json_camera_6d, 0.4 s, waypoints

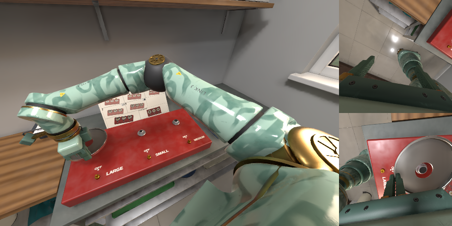R -298 153 409, -1 77 64, -55 -54 64, 4. L -460 242 83, 0 77 64, 76 -42 50, 110. Base. Head -41 40. Camera 534, 0 -77 -64
{"right": {"position": [-0.298, 0.153, 0.409], "rotation": [-0.834, 0.349, -0.427, -0.552, -0.536, 0.639], "gripper": 0.004}, "left": {"position": [-0.460, 0.242, 0.083], "rotation": [-0.651, -0.487, 0.582, 0.759, -0.418, 0.499], "gripper": 0.110}, "base": [0.000, 0.000, 0.000], "head": [-0.709, 0.697]}

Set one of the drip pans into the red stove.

{"right": {"position": [-0.292, 0.157, 0.437], "rotation": [-0.834, 0.349, -0.427, -0.551, -0.538, 0.637], "gripper": 0.000}, "left": {"position": [-0.460, 0.242, 0.083], "rotation": [-0.651, -0.488, 0.581, 0.759, -0.418, 0.499], "gripper": 0.110}, "base": [0.000, 0.000, 0.000], "head": [-0.708, 0.697]}
